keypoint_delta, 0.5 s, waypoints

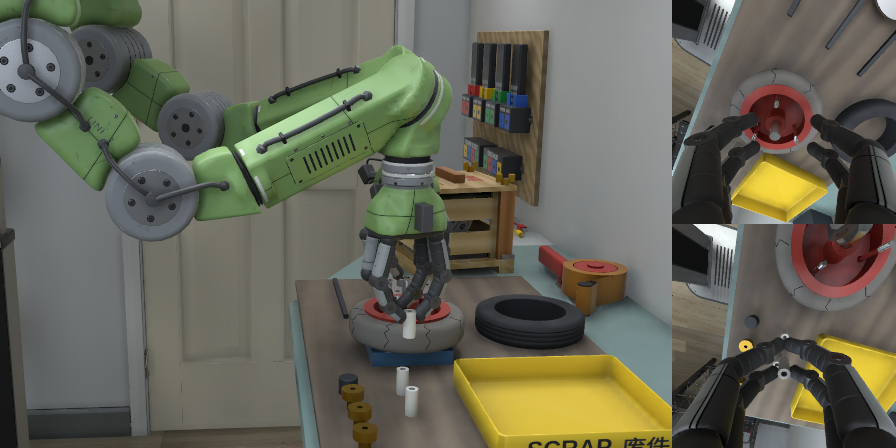R 84 316 958, 0 100 1, 92 0 38, 0, tips 19 -6 146, 18 7 146, -18 13 147, -18 -14 146. L 103 307 1120, 6 100 -7, 79 0 61, 58, tips 18 37 147, 18 -37 147, -18 -36 146, -18 36 147. Base. Camera 442, 0 22 98, 100 -1 0

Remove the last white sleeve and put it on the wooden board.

R509554402499501500501501496t500502499i500496498m500495498r500505498 L505511468501500491505500501t500501500i500500500m500500500r500500500 B500500500
